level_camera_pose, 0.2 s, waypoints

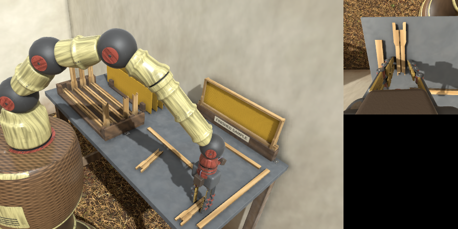R 179 870 681, 0 100 0, -70 0 72, 43. Base. Camera 895, 5 58 82, 100 -8 0
R545718420500600500430500572043 B500500500

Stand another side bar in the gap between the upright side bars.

R545718420500600499430501572022
